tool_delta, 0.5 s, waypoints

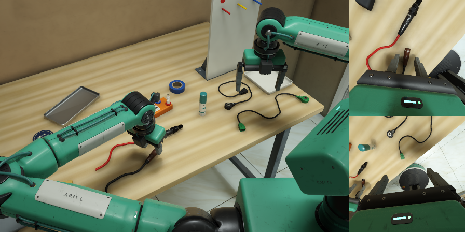R 257 676 853, 0 100 0, 100 0 1, 110. L -66 823 736, 13 97 22, 84 1 -53, 43. Camera 1673, 0 68 73, 100 0 0

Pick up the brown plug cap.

R500500500500500500500 L491499531499499501500
